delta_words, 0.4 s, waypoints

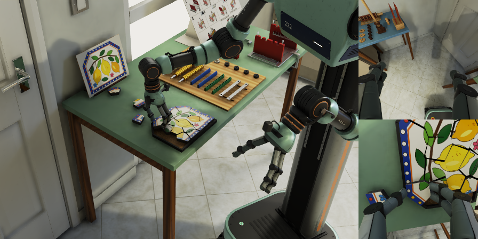R -67 1095 1352, 12 99 -5, 78 -13 -61, 43, tips 0 -30 145, 12 29 146, -12 31 147. L 206 832 826, -63 70 -34, -41 8 91, 126, tips 0 75 145, 12 -74 147, -12 -74 147. Base. Camera 1130, 1 63 78, 100 -2 0

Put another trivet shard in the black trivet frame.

R right 0 tipnear 1 tipright 2 close 15t500511497i500493498m500490498 L right 0 tipaway 0 B501500500
